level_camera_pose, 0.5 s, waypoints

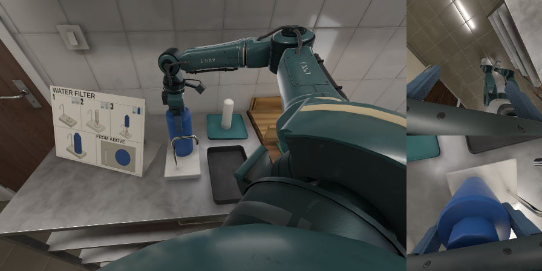R -89 370 480, 0 100 0, 11 0 -99, 91. L -530 38 -113, 0 100 0, 67 0 74, 110. Base. Head -48 43. Camera 559, 0 68 73, 100 0 0
R478592370500600500511500401091 L368509222500600500567500574110 B500500500 E500500

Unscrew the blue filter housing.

R477593370500600500596500473081 L367510222 E501500
